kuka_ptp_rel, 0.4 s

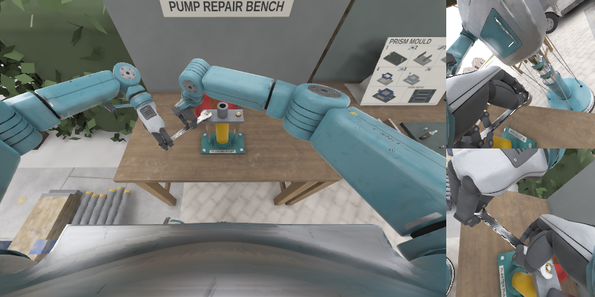R joints 79 -6 -84 63 67 -67 24, 482 125 209, -21 -14 -97, 66 71 -24, 2, tips 17 36 104, 18 60 108, 6 45 63. L joints 77 42 -86 76 127 -94 -107, 402 203 215, -17 -15 -97, 73 64 -22, 0, tips 20 -49 121, 22 -60 127, 3 -56 126. Torso joints 387. Base. Head 0 58. Camera 112 1 648, 53 0 -85, 0 -100 0

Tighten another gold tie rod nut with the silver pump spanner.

R: PTP_REL {A1 0.08, A2 -0.03, A3 -0.08, A4 0.07, A5 0.18, A6 -0.23, A7 -0.61}
R: GRIP(0.0)
L: PTP_REL {A1 -0.37, A2 1.30, A3 0.28, A4 2.86, A5 -0.06, A6 2.46, A7 2.33}
L: SET_thumb({thumb_x -1.3, thumb_y 0.3, thumb_z -0.6})
